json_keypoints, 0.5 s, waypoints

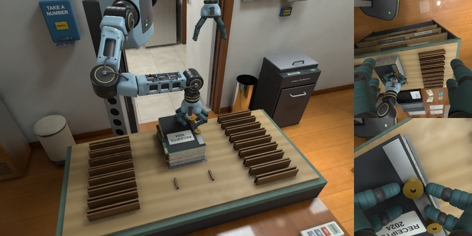R 377 -370 103, 0 0 -100, 100 -1 0, 32, tips 19 -24 110, 19 24 109, -19 23 109, -19 -24 109. L 418 -71 372, 5 -22 -97, 97 23 0, 112, tips 19 66 131, 19 -66 131, -19 -66 131, -19 66 131. Base. Camera 449 -1105 768, -14 75 -65, 99 16 -2
{"right": {"points": [376.7, -370.3, 223.0, 350.9, -369.8, 103.0, 402.4, -370.3, 103.0], "thumb": [18.6, -24.0, 109.6], "index": [18.6, 23.7, 109.1], "middle": [-18.6, 23.2, 108.9], "ring": [-18.6, -23.5, 108.9]}, "left": {"points": [412.3, -44.0, 488.4, 482.6, -55.9, 371.6, 354.4, -86.0, 371.7], "thumb": [18.6, 66.1, 131.0], "index": [18.6, -66.1, 131.0], "middle": [-18.6, -66.1, 131.0], "ring": [-18.6, 66.1, 131.0]}, "base": [0.0, 0.0, 0.000]}

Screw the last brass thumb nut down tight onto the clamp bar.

{"right": {"points": [395.6, -356.8, 223.6, 388.6, -381.8, 103.7, 401.3, -331.7, 103.6], "index": [18.6, 24.2, 109.4], "middle": [-18.6, 22.9, 109.1], "ring": [-18.6, -23.1, 109.0]}, "base": [0.1, 0.0, 0.000]}
